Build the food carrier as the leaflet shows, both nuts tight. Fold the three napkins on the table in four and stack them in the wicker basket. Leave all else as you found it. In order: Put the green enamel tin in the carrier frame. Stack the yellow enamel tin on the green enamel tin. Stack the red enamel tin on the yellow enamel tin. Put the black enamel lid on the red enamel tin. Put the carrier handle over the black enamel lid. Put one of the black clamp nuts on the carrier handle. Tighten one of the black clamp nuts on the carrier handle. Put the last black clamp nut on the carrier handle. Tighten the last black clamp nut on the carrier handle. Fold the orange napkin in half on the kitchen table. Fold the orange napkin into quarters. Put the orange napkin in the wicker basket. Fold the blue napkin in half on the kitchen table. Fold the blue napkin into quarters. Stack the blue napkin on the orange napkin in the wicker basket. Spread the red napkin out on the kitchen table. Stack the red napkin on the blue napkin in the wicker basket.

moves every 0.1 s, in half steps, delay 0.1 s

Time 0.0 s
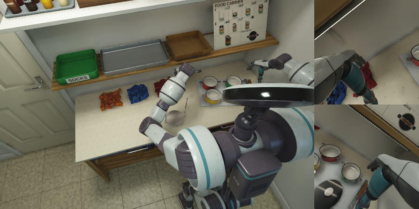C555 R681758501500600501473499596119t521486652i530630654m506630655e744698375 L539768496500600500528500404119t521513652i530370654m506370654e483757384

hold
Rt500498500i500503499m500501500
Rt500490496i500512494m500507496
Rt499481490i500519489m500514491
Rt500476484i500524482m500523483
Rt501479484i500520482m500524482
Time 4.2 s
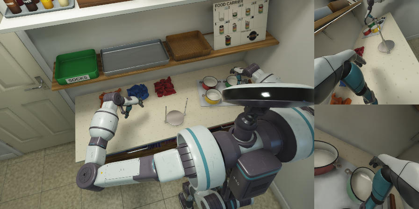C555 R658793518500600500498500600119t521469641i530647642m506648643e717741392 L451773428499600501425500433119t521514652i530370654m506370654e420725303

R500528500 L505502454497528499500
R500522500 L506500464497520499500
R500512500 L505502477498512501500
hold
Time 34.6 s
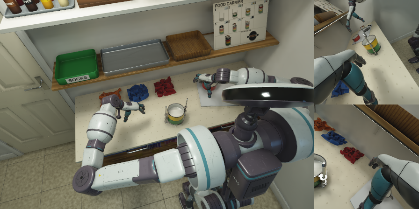C555 R578760470500600500454500589119t522472644i530643645m506644646e704715425 L452773419500600500414500449119t521514652i530370654m506370654e419720298

R558526562500522500500e524490483
R557528563502522499500e520494484
R555530563502520499500
R551530565502520499500
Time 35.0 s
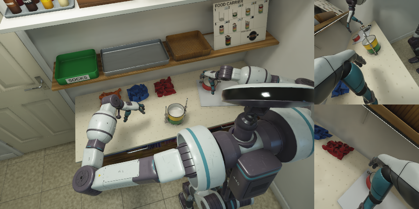C555 R589765481500600500467500594119t522472644i530643645m506644646e709713422 L452773419500600500414500449119t521514652i530370654m506370654e419720298

R550532567502520499500
R545534567502520499500
R541538568500520500500
R536540570502520499500
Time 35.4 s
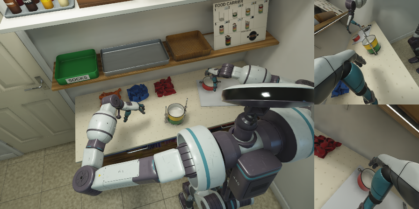C555 R600773497500600499483501598119t522472644i530643645m506644646e710714420 L452774419500600500414500449119t521514652i530370654m506370654e419720298

R531546569502520499500e481514513
R522552567502516499500
R516554562502510499500
R508544552502506499500
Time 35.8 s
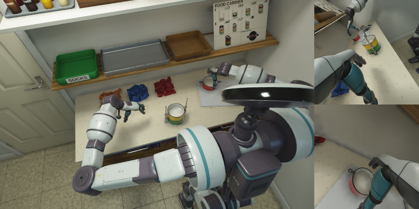C555 R606782510500600499495501600119t522472644i530643645m506644646e706718422 L452774419500600500414500449119t521514652i530370654m506370654e418721298

R505536537502504499500
R500534517
R499536503
R500536500
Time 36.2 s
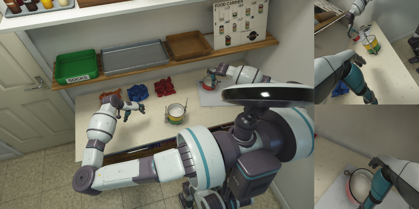C555 R607791518500600499498501600119t522472644i530643645m506644646e701722424 L452774419500600500414500449119t521514652i530370654m506370654e418721298

R500530500
R498522501
R497516499
R499508498
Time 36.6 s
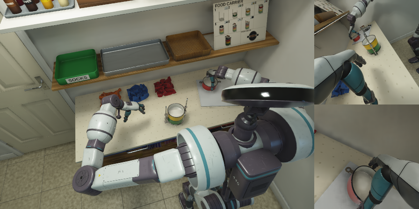C555 R607797519500600500498500600119t522472644i530643645m506644646e700725423 L452774419500600500414500449119t521514652i530370654m506370654e418721298

hold
R500500500
Re501494502
hold
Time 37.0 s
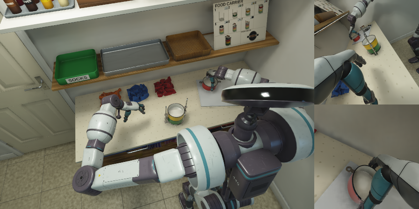C555 R607798518500600500498500600119t522472644i530643645m506644646e700725423 L452773419500600500414500449119t521514652i530370654m506370654e418721298

hold
Rt500502500i500499501m500499501
Rt500505503i500495504m500495504
Rt500508505i500492506m500492506
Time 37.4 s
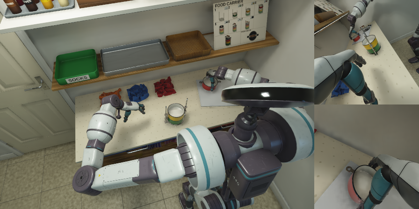C555 R607798518500600500498500600119t522474644i530643646m506643646e700724424 L452774419500600500414500449119t521514652i530370654m506370654e418721298

Rt500510507i500489507m500489507
Rt500509505i500488506m500489505
Rt500508504i500496502m500489503
Rt500504502m500489501
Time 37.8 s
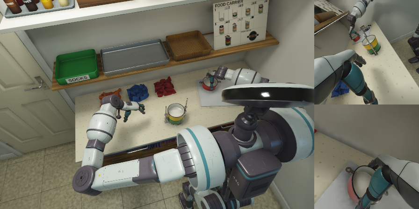C555 R607798518500600500498500600119t521480650i530635652m506631654e700724424 L452773419500600500414500449119t521514652i530370654m506370654e418721298

Rt500506502i500495502m500499500
Rt500513504i500490503m500499500
Rt500520506i500486505m500497501
Rt500524506i499483505m500494501
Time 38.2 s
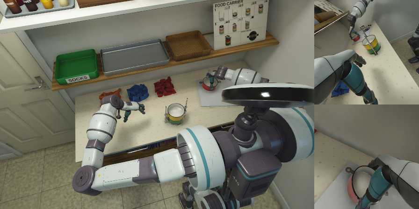C555 R607798518500600500498500600119t521481650i530634652m506628654e700724424 L452774419500600500414500449119t521514652i530370654m506370654e418721298

Ri499485505
Rt501523506
hold
Rt501521505
R501502502
R501496502
R500486500
R500472494
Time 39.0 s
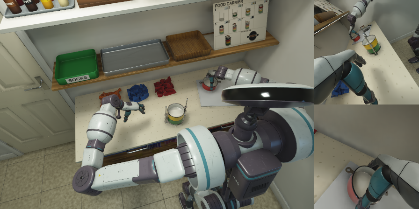C555 R607797518500600500498500600119t521483651i530634652m506627655e700724424 L452774419500600500414500449119t521514652i530370654m506370654e418721298

R500460487
R496446472
R493436458500498500500
R487436447500494500500e526470491
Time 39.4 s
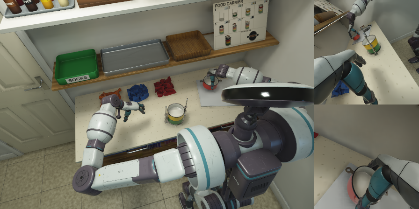C555 R607790515500600500498500600119t521483651i530634652m506627655e703722423 L452774419500600500414500449119t521514652i530370654m506370654e418720298

R484446438500494500500e524474491
R478452433498494501500e520480491
R475458430497494499500e514488493
R472454434497494499500e509486497
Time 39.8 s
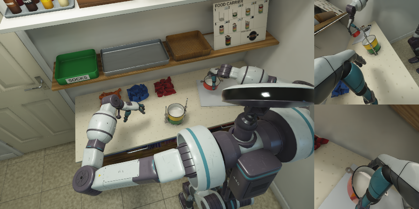C555 R604778503500600501494499600119t521483651i530634652m506627655e708717421 L452774419500600500414500449119t521514652i530370654m506370654e419721298

R470458434497494499500e506490500
R469452439498494501500e503490503
R468448441498492501500e500488506
R467444444498492501500e495488510
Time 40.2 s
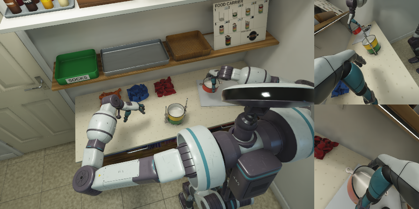C555 R599770490500600501490499600119t521483651i530634652m506627655e709715420 L452774419500600500414500449119t521514652i530370654m506370654e419721298

R467444444499492498500e492488513
R466446446499492498500
R462444448498492501500
R458448447498492501500
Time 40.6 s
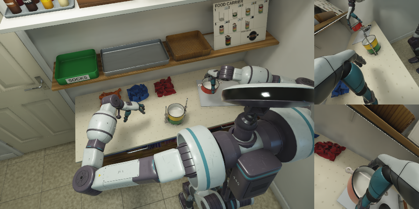C555 R591757477500600501484499599119t521483651i530634652m506627655e708712422 L452773419500600500414500449119t521514652i530370654m506370654e419720298

R453450447497492499500
R448458449497492499500
R440466451499492498500e450502539
R436474453500492500500e443504542
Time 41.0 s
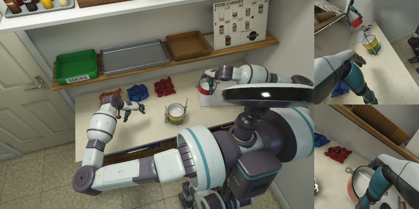C555 R582747466500600500479500598119t521483651i530634652m506627655e702712428 L452773419500600500414500449119t521514652i530370654m506370654e419720298

R433476454500492500500e436506540
R431480455497490499500e429510540
R428478458500490500500e425508540
R428486460500492500500e422512537
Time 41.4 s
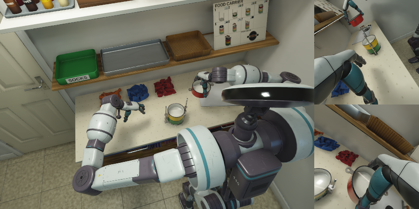C555 R568742456500600500473500596119t521483651i530634652m506627655e688713436 L452773419499600500414500449119t521514652i530370654m506370654e419720298

R427486462500492500500e417510536
R425488463498492501500e416508532
R424496461498492501500e415510529
R425496463500492500500e415508524
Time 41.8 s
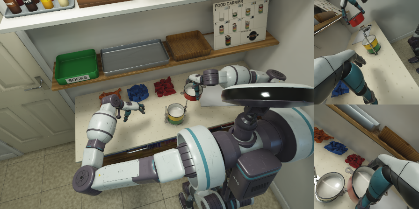C555 R552740447500600500467500594119t521483651i530634652m506627655e671716443 L452774419500600500414499449119t521514652i530370654m506370654e418721298

R424502466500492500500e413512518
R425508468500494500500e414514514
R427516469500496500500e421514509
R442534474501496502500e443520501
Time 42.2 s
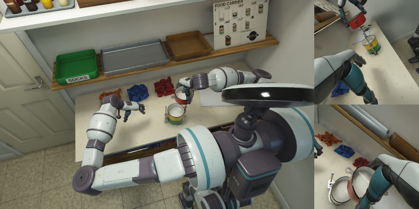C555 R538740441500600500463500593119t521483651i530634652m506627655e652718448 L452774419499600500414499449119t521514652i530370654m506370654e418721298

R462550482501494502500t499521505m501494501
R482554492
R495540498
R502524499
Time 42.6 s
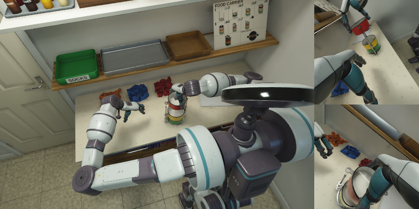C555 R527749436500600500459500591119t521483650i530634652m506627655e644723447 L452774419500600500414500449119t521514652i530370654m506370654e418721298

R502510499500500500500
hold
hold
R500508500t501521505
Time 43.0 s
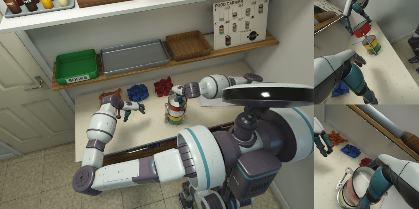C555 R527753436500600500459500591119t520483650i530633652m506627655e645725446 L452773419500600500414500449119t521514652i530370654m506370654e418720298

R499518498502500499500
R499518498
R500512500
R500510500
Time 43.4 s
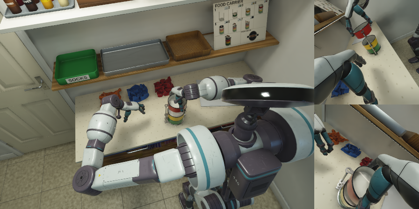C555 R527755436500600501459499591119t521482650i530633652m506627655e645727445 L452774419500600500414500449119t521514652i530370654m506370654e418721298

R500512500
R500514500e502500499
R500516500
R500516500t502521505i498484504m500495500
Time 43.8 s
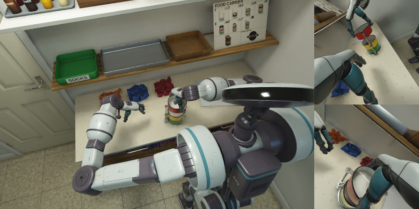C555 R527758436500600501459499591119t521483650i530633652m506627655e646728445 L452774419500600500414500449119t521514652i530370654m506370654e418721298

R500516500
R500512500
R500508500
hold
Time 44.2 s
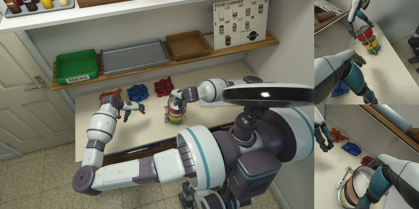C555 R527761436500600501459499591119t522483651i530631653m506627655e647729444 L452774419500600500414500449119t521514652i530370654m506370654e418721298

hold
hold
R502508499
R502518499
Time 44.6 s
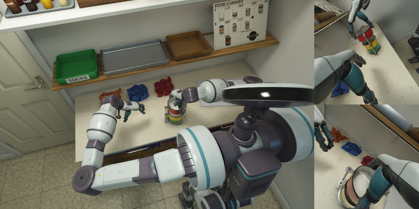C555 R527762436500600501459499591119t522483651i529631653m506627655e647729444 L452774419500600500414500449119t521514652i530370654m506370654e418721298

R502528499t500520505i499487504m500493501
R501530497
R501528497e504508494
R500524500e505506496
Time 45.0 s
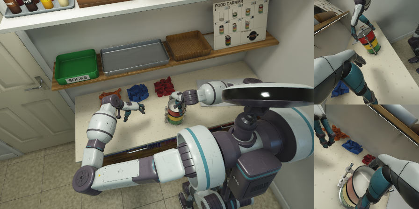C555 R527768435500600501459499591119t522483651i530632652m506627655e648732442 L452774419500600500414500449119t521514652i530370654m506370654e418721298

R500518500e502506495
R500514500e502506495
R500508500e501502497
hold
